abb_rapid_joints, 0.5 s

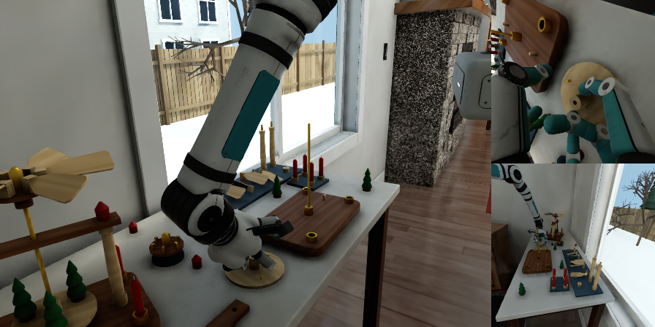R joints -44 76 74 -32 67 13, 486 240 37, 0 -68 -73, 59 59 -55, 56, tips 0 -59 147, 25 -8 146, -13 -18 100, -15 22 147, -56 -18 147. Torso joints 774. Base. Camera 205 764 423, 46 -83 -31, -88 -46 -5
MoveAbsJ [-44.0,75.6,74.1,-32.3,66.9,12.8], vmax, fine, tool0;
g_MoveTo 55.6;
Set_thumb [0.0,-59.0,146.6];
Set_index [25.2,-8.1,146.5];
Set_middle [-12.9,-17.8,100.2];
Set_ring [-15.4,21.5,146.6];
Set_little [-56.4,-18.5,146.5];
Set_torso [774.4];
Set_base [0.0,0.0,0.0];

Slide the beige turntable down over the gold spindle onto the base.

MoveAbsJ [-44.0,76.2,73.7,-32.4,66.6,12.9], vmax, fine, tool0;
g_MoveTo 49.6;
Set_thumb [0.0,-58.9,146.5];
Set_index [17.2,-5.1,146.5];
Set_middle [-11.9,-16.8,93.2];
Set_ring [-10.4,14.5,146.6];
Set_little [-55.8,-18.1,146.5];
